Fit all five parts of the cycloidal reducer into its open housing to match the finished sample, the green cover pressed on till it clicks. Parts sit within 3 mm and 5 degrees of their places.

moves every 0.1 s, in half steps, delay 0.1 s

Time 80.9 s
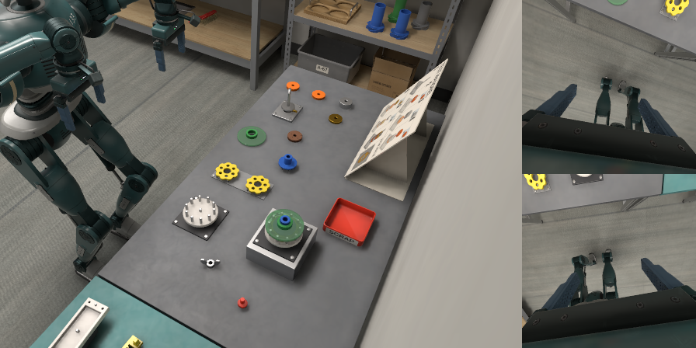C546 R398679468501600500462500408110e338637425 L438691553500600500463500407110e438654625

hold
B503501499
B511503498
B522506496
B533509494
B542512492
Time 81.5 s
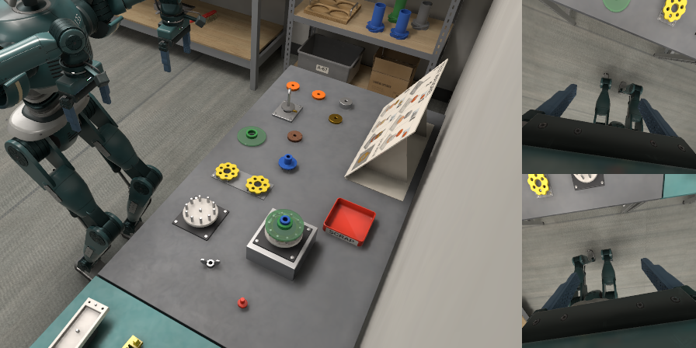C546 R402679467501600500461500408110e342637424 L442691552500600500463500407110e443654624

B549514491
B555515490
B560516489
B562517488
B563517488
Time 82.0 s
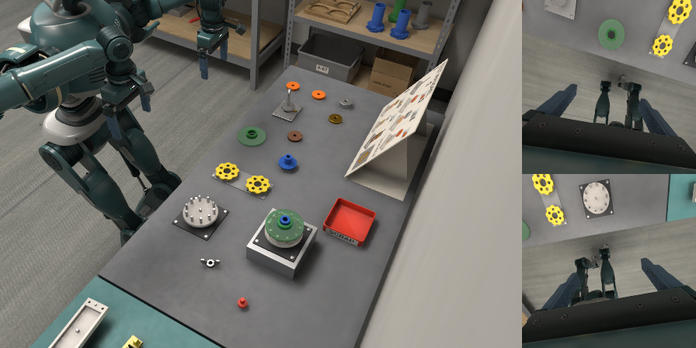C546 R428679461501600500458500409110e366637420 L472691544500600500459500409110e474654617

B561517488
B556516489
B550514491
B543512492
B535510493
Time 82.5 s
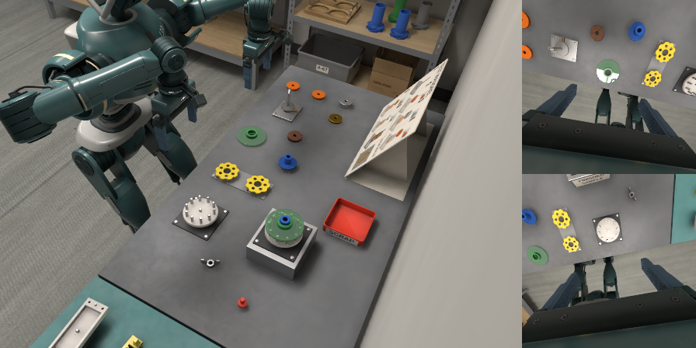C546 R458679453501600500454500411110e394637415 L505691534500600500455500411110e511654606

B525507495
B515504497
hold
hold
hold
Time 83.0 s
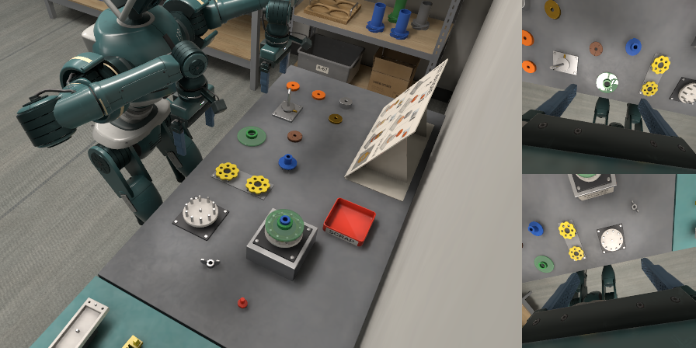C546 R469679449501600500452500412110e404637412 L517691530500600500454500411110e524654602

hold
hold
R505518512500498500482 L508500521500494500500
R508536525 L518500545500488500500
R516554539500498500500 L528500568500484500500
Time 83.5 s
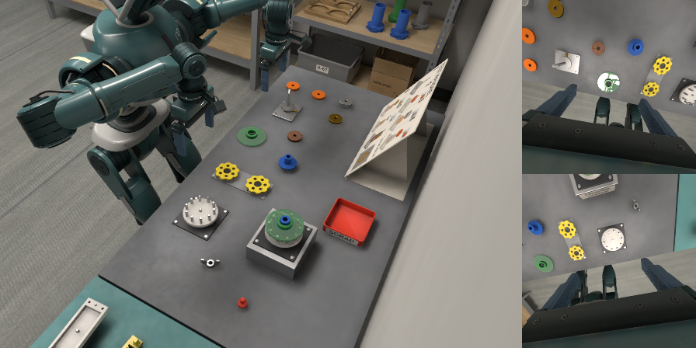C546 R469680450501600500453500412110e405638412 L517691532500600500455500410110e523654604

R518566547500496500500 L536500585500484500500
R519574551500496500500e549504508 L539500595500484500500
R521578552500496500500e555504511 L541500597500484500500
R521580554e562510514 L541500599502484500500
R521578554502498500500e564514518 L541500599502484500500
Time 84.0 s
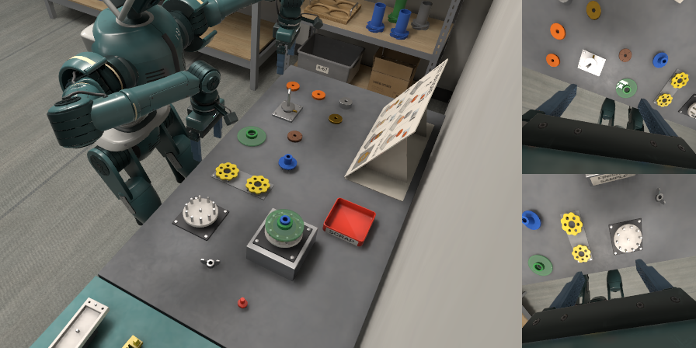C546 R475701465500600499456500410092e417639414 L528691558500600499471499404110e515660625

R521576552502496500500e566518520 L538500591500484500500
R521580552500496500500e573522525 L533500579500484500500
R521578552e573524531 L526500560502486500500
R521578552500498500500e571530534 L518500543502490500500
R521572548502496500500e563532532 L508500523502494500500
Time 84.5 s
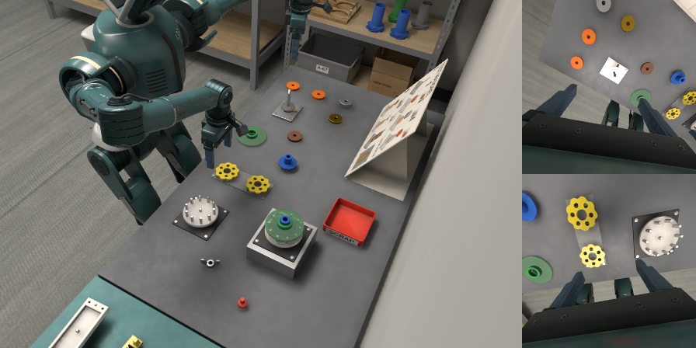C546 R481724480500600499459499409092e437644421 L537691579500600500485500401110e504664639

R518562543 L503500506
R513548533500498498500
R510534523500496498500
R505516512
hold
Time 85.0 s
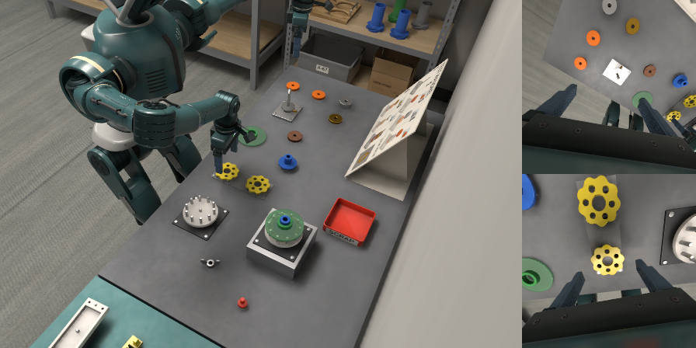C546 R485737489500600500462500408092e450652429 L538691581500600500487500401110e503665640

R500500500
hold
R500502500
R500518500500502502500
R500534502
R500538502500502500500 L500500500
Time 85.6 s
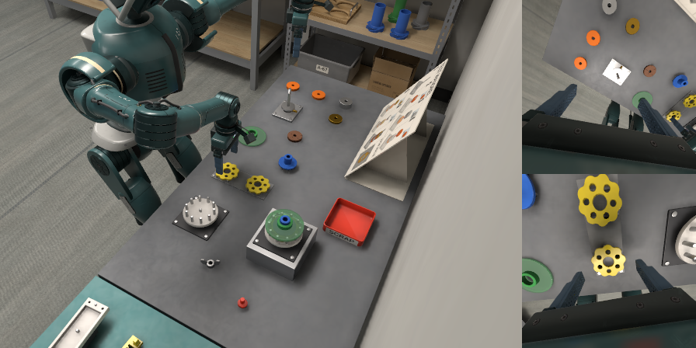C546 R485739489500600500461500408092e451653429 L537691581500600500487500401110e503665640

R500534500
R500524500
R500518500
R500514500
R500508500
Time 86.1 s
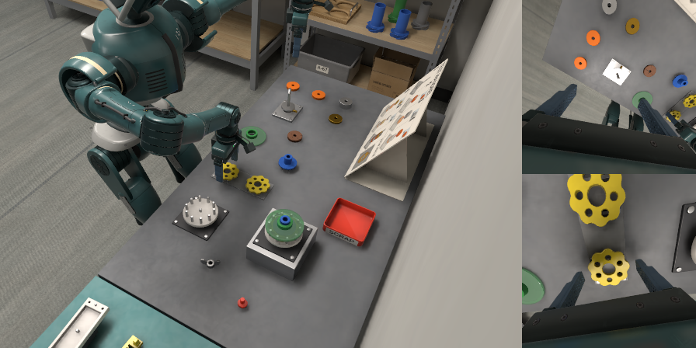C546 R485747490500600500460500408092e453658430 L537691581500600500487500401110e503665640

R500504500
hold
hold
hold
R500500500500500500460
R500500500500500500460
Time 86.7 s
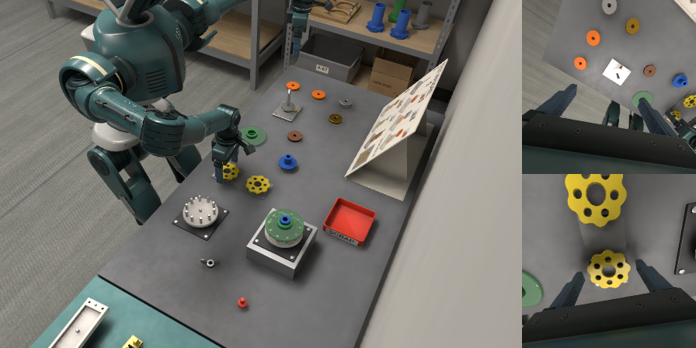C546 R485749490500600500460500408092e454659430 L537691581500600500487500401110e503665640

R500500500500500500460
R500500500500500500460
R500500500500500500490
R500500500500500500490
R500500500500500500490
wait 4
R500488500
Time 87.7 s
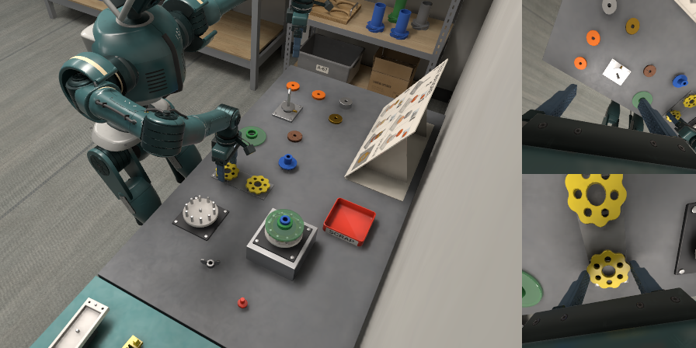C546 R485749490500600500460500408072e454659430 L537691581500600500487500401110e503665640

R498474496500502500500
R495460484500508500500
R489452469500512500500e464464475
R479454448500516500500
R472460430500520500500
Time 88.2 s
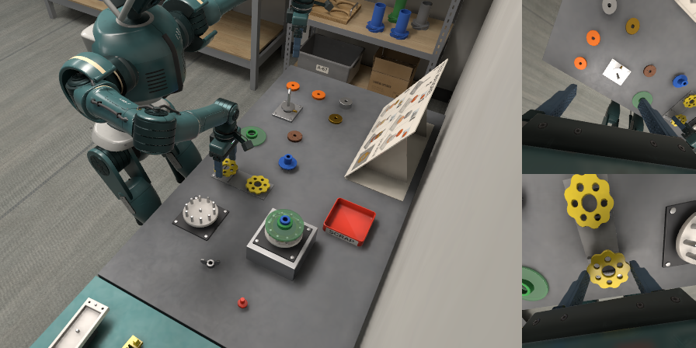C546 R483741486500600500456500410072e449654427 L538691581500600500487500401110e503665640

R469468421500520502500
R468478419500520502500
R468484417500520500500e414494458
R468488417498520500500
R469494421498520502500
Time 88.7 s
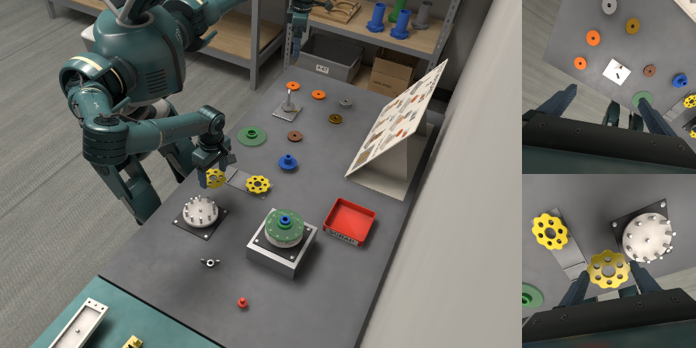C546 R475733464500600501439501421072e426650413 L538691581500600500487500401110e503665640

R471500428500520502500
R479508442500518500500
R484518457498516500500
R492524479
R497524494
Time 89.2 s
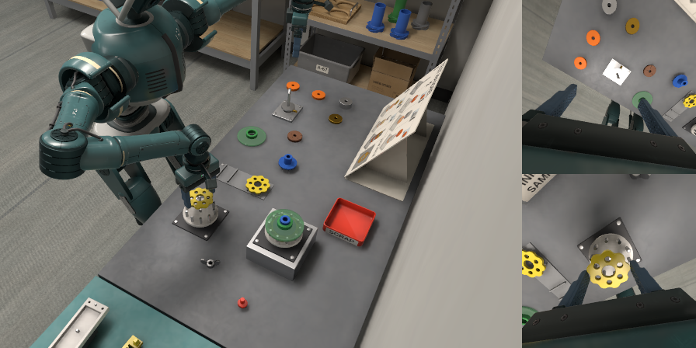C546 R468734446500600500426500433072e409654407 L537691581500600500487500401110e503665640

R500514500
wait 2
R500500500
R500502500
R502504498
R502504496500502500500
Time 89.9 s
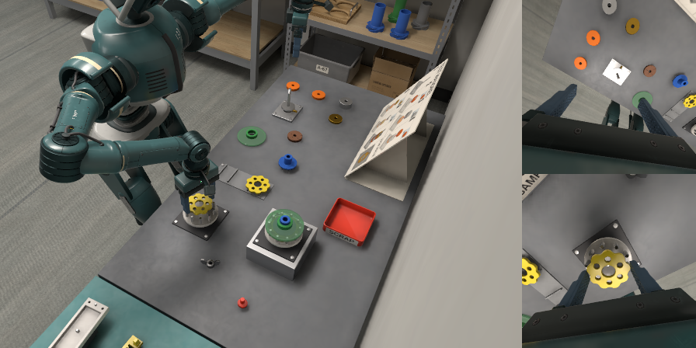C546 R468737445500600500426500433072e409656406 L537691581500600500487500401110e503665640

R502506496
R502508498
R500510500
R500508500
R500508500
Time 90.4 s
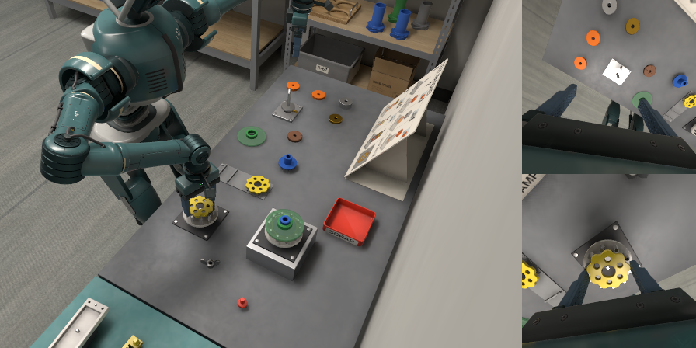C546 R468739445499600500425500434072e409656406 L537691581500600500487500401110e503665640

R500508500
R500500500
hold
hold
hold
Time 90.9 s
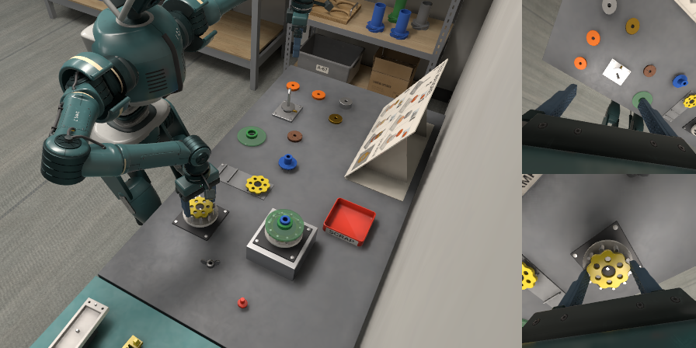C546 R468740445500600500425500434072e409657406 L537691581500600500487500401110e503665640

hold
hold
R500500500500500500511
hold
hold
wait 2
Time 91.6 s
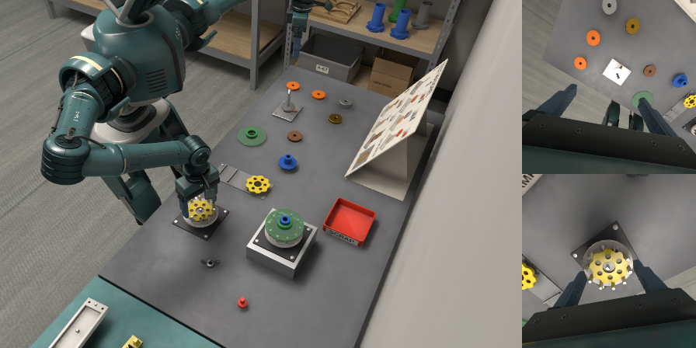C546 R468740445500600500425500434083e409657406 L537691581500600500487500401110e503665640

hold
R498498500500500500460
R498496500500500500460
R500498500500500500460
R502500500500500500467
hold
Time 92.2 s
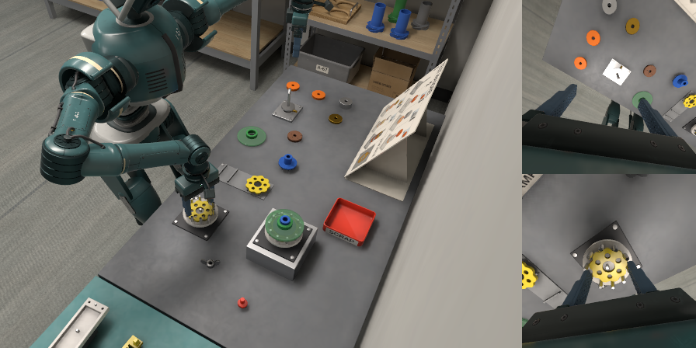C546 R468739445500600500425500434059e409657406 L537691581500600500487500401110e503665640

R500500500
hold
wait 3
R500502500
R498506502
R498510502
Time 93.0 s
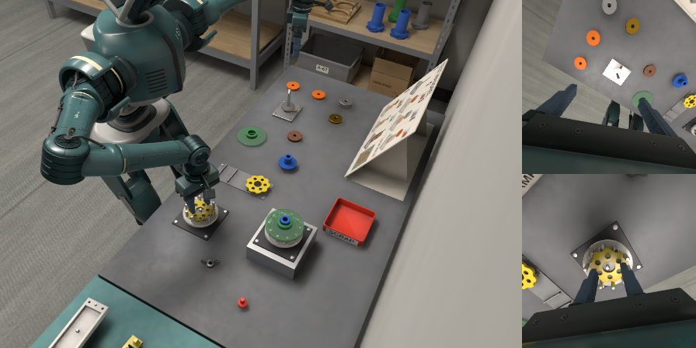C546 R468740445500600500425500434040e409657406 L537691581500600500487500401110e503665640

R498510502
R500510500
R500510500
R500510500e498516496
R500508500e493520495
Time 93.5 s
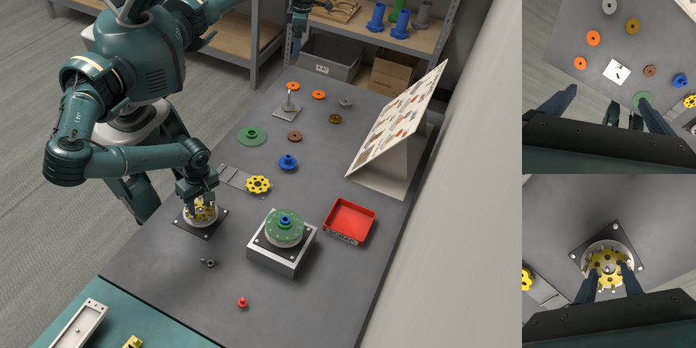C546 R468743445499600500425500434040e410658406 L537691581500600500487500401110e503665640

R500506500e496514496
R500506500
R500506500
R500500500
hold
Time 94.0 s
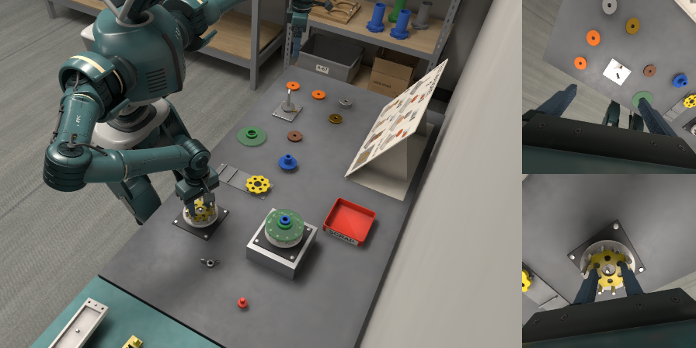C546 R468744445500600500425500434040e410661406 L537691581500600500487500401110e503665640

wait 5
R500502500
hold
R500504498500502500500
R500504498500504500500
R500504498500506500500
hold
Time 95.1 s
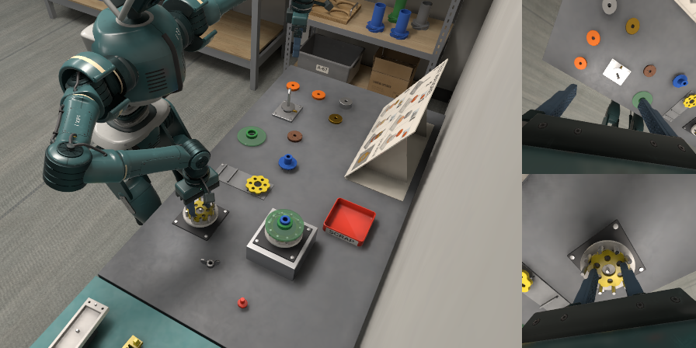C546 R468744445500600500424500435040e409661406 L537691581500600500487500401110e503665640

R500504498500502502500
hold
hold
R500476500500500500496
R502456496500504500500
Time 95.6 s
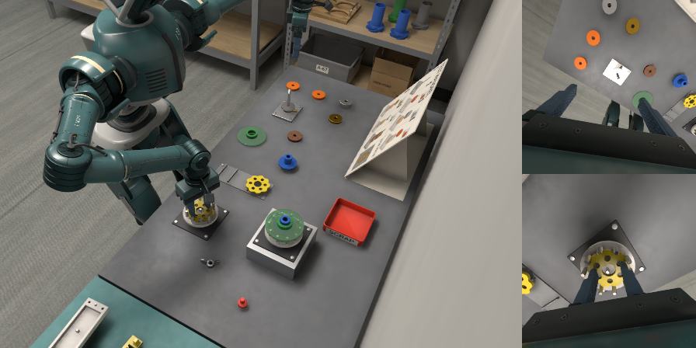C546 R468744445500600500423500436040e409661406 L537691581500600500487500401110e503665640

R506460479500518500500
R512476459500534500500
R522490436500544500500
R529496419500546502500
R530500411498546502500
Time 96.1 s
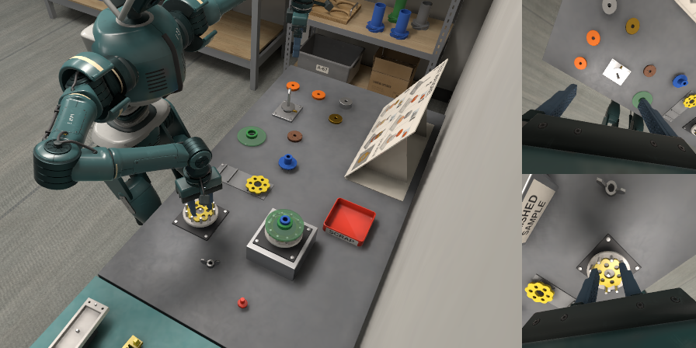C546 R471735436500600501410500455036e405659405 L537691581500600500487500401110e503665640

R530504411498544500500e508498501
R530506413500540500500
R532506411500540498500
R530508413498540500500
R532506411498540500500
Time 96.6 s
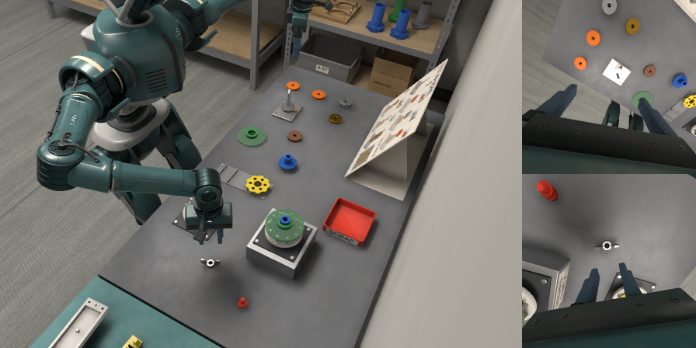C546 R479736411500600501400500495036e407660405 L538691581500600500487500401110e503665640

R530508411498540500500
R530508411498540500500
R532508411498542498500
R532510413498544498500
R529510419498542500500
